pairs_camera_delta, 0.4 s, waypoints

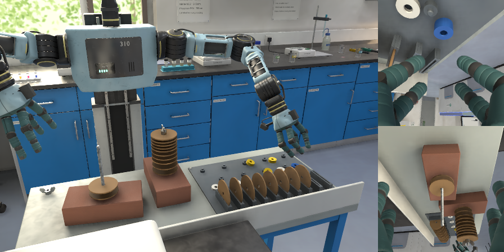R -361 28 723, 37 83 41, -14 -39 91, 112, tips 19 -66 131, 19 66 131, -19 66 131, -19 -66 131. L 358 74 983, 45 89 -7, 67 -28 69, 35, tips 19 25 131, 19 -26 131, -19 -25 131, -19 25 131. Base. Camera 534, 0 -92 -39

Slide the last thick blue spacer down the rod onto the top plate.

R: position x=+0 y=+0 z=+0 thumb thumb_x=+0 thumb_y=+0 thumb_z=+0 index index_x=+0 index_y=+0 index_z=+0 middle middle_x=+0 middle_y=+0 middle_z=+0 ring ring_x=+0 ring_y=+0 ring_z=+0 | L: position x=+8 y=+51 z=+19 rotation rx=+0.1 ry=+0.3 rz=-0.5 grip=+1 thumb thumb_x=+0 thumb_y=-1 thumb_z=+0 index index_x=+0 index_y=+0 index_z=+0 middle middle_x=+0 middle_y=+1 middle_z=+0 ring ring_x=+0 ring_y=+0 ring_z=+0 | base forward=+0 left=+0 turn_left=+0.0
